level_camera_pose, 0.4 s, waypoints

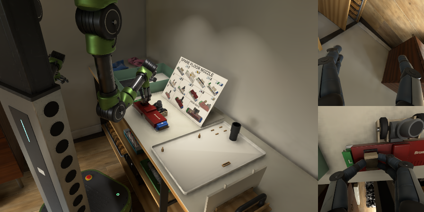R -76 671 1145, 2 100 -4, 53 -4 -85, 23, tips 0 -19 143, 12 21 146, -12 21 146. L -667 676 1287, -13 88 46, -53 33 -78, 126, tips 0 75 145, 12 -74 147, -12 -74 147. Base. Camera 1529, 1 53 85, 100 -2 0
R481668536502600496553496415023t500500500i500500500m500500500 L333669572487588546447533422126t500500500i500500500m500500500 B500500500

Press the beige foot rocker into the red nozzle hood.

R481673536503600496553495415009t500527487i500475490m500475490
